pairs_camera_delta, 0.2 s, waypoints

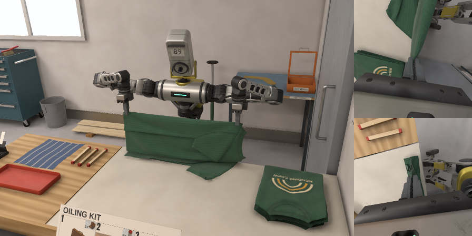R -283 -33 1762, 4 91 41, 32 -40 86, 4. L 306 23 1576, 4 91 41, 32 -40 86, 5. Base. Camera 1729, -4 -91 -40

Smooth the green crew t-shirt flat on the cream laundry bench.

R: position x=-1 y=+9 z=+0 grip=-2 | L: position x=-1 y=+8 z=+1 rotation rx=-0.2 ry=+0.0 rz=-0.1 grip=+2 | base forward=+0 left=+0 turn_left=+0.0
